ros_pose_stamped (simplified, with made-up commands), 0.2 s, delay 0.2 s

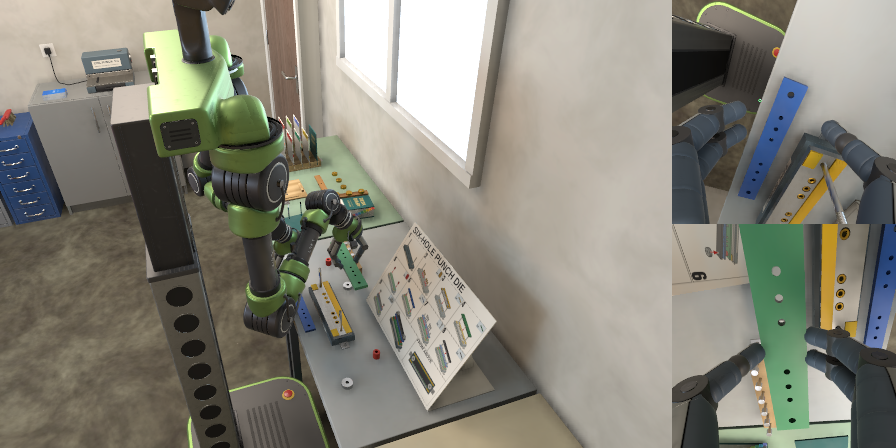R 366 22 953, 0 0 -100, -100 0 0, 35, tips 0 -26 145, 12 26 146, -12 26 146. L 201 104 892, 0 0 -100, 96 29 0, 68, tips 0 43 145, 12 -42 146, -12 -42 146. Base. Camera -26 -1121 1935, 24 78 -57, 95 -31 -2
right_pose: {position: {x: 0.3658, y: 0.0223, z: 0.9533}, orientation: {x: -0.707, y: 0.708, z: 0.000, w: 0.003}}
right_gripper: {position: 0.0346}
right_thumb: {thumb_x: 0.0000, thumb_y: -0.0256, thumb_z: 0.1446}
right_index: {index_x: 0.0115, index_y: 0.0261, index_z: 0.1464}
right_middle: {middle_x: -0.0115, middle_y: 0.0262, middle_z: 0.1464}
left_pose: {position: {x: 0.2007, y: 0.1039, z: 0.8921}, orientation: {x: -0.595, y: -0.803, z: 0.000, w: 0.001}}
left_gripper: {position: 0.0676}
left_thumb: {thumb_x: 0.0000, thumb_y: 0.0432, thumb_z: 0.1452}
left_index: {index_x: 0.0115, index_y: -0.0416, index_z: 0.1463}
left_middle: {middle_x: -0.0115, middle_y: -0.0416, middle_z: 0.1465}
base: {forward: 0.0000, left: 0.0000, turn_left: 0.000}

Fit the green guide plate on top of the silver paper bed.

right_pose: {position: {x: 0.3257, y: -0.0490, z: 0.9547}, orientation: {x: -0.706, y: 0.708, z: 0.000, w: -0.001}}
right_gripper: {position: 0.0196}
right_thumb: {thumb_x: 0.0000, thumb_y: -0.0108, thumb_z: 0.1398}
right_index: {index_x: 0.0115, index_y: 0.0132, index_z: 0.1432}
right_middle: {middle_x: -0.0115, middle_y: 0.0131, middle_z: 0.1431}
left_pose: {position: {x: 0.2004, y: 0.1035, z: 0.8922}, orientation: {x: -0.595, y: -0.803, z: -0.001, w: 0.001}}
left_gripper: {position: 0.0685}
left_thumb: {thumb_x: 0.0000, thumb_y: 0.0435, thumb_z: 0.1452}
left_index: {index_x: 0.0115, index_y: -0.0424, index_z: 0.1463}
left_middle: {middle_x: -0.0115, middle_y: -0.0424, middle_z: 0.1464}
base: {forward: 0.0002, left: -0.0001, turn_left: 0.000}
